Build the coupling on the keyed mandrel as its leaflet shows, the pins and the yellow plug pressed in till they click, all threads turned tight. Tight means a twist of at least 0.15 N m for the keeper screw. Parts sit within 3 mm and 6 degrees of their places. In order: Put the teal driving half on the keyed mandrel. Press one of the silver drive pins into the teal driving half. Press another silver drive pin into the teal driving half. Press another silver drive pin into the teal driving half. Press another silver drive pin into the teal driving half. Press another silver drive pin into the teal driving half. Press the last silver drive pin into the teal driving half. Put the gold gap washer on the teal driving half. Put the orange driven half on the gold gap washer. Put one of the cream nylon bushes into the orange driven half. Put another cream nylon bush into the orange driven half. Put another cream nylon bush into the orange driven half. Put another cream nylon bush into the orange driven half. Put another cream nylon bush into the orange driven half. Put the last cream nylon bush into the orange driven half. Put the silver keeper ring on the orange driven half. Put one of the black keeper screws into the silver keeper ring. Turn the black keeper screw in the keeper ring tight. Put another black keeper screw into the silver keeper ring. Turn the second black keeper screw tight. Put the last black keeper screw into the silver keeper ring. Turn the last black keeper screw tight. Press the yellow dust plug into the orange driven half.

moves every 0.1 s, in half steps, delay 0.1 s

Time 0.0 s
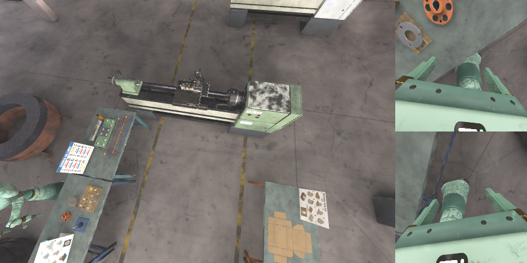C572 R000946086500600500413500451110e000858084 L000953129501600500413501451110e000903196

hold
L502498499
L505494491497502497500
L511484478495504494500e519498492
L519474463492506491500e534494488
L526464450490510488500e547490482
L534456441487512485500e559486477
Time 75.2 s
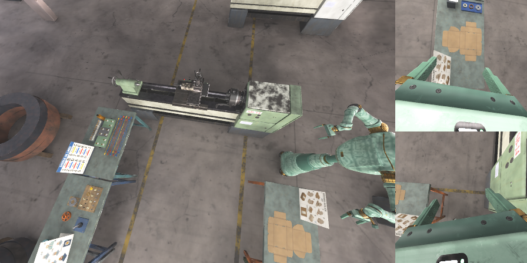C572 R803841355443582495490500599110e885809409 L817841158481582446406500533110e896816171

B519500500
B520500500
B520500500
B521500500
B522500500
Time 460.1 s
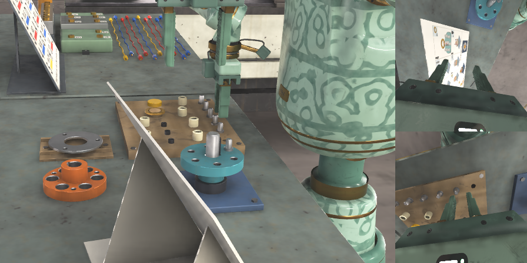C522 R518618579500600499520499402026e489548643 L502556456499600509598499520059e569522431

R500506508
hold
hold
R503510501
R503522501502500499500
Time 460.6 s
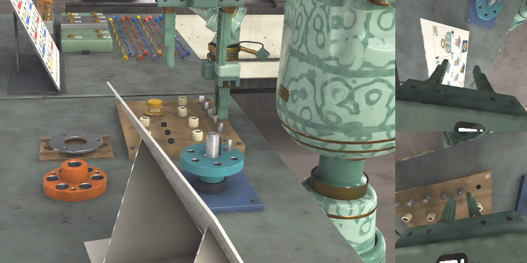C522 R518620581500600500520500402026e490549646 L502556456499600509598499520059e569522431

R503530501
R500532500
R500526500
R500516500
R502508499
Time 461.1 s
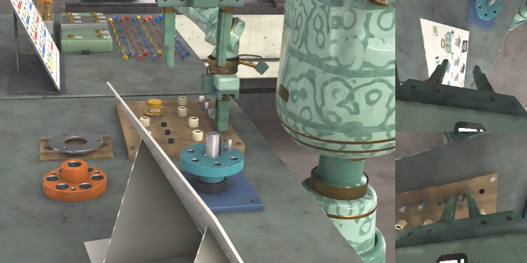C522 R518627582501600501520500402026e491552645 L502556456499600509598499520059e569522431

hold
hold
R501498502501500502474
hold
hold
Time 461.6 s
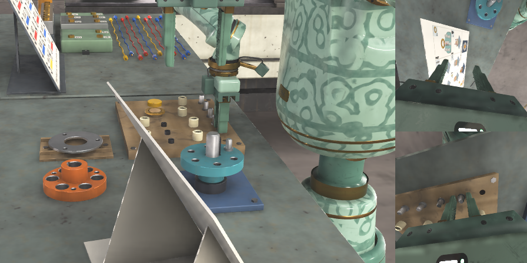C522 R518627582500600501520501402011e491553645 L502556456499600509598499520059e569522431

hold
R500498500
R500490500
R500480500
R501468497
R500460494
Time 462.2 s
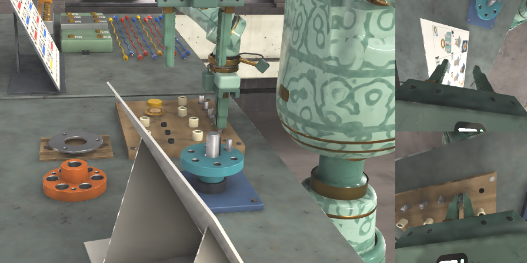C522 R518624582500600501520501402011e490552645 L502556456499600509598499520059e569522431

R497458476
R494462454
R488462428
R486458410
R485456400497500499500
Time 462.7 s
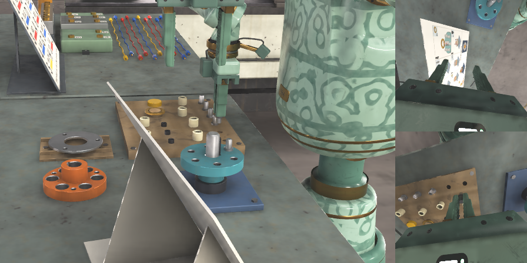C522 R516614569500600501520501402011e487547636 L502556456499600509598499520059e569522431

R485456398
R485456398
R485456398
R483458400
R484462402
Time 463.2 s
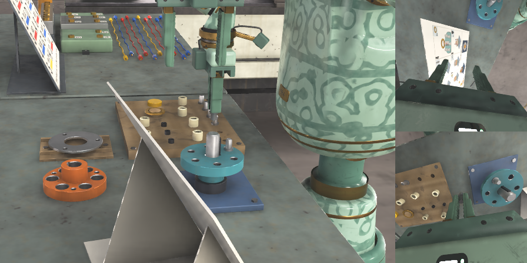C522 R512602542501600501520500402011e487541611 L502556456499600509598499520059e569522431

R487480418
R490502440497500503500
R494528466
R498544488
R499544498
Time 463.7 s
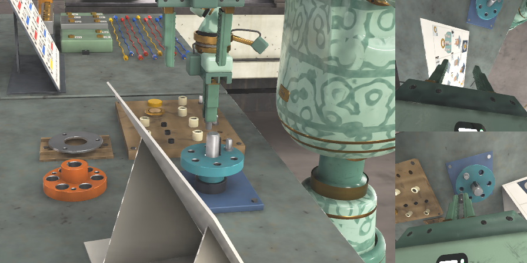C522 R509602525500600500520500402011e492539595 L502556456499600509598499520059e569522431

R499532503
R499516503
R501506502
hold
hold
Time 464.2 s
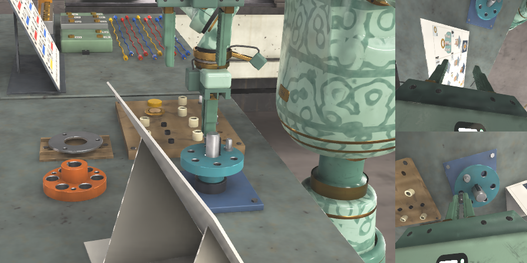C522 R509608525499600499520499402011e493543595 L502556456499600509598499520059e569522431

hold
R500502500
R502508499501500497500
R502510499
R500510500500500500500
R500510500
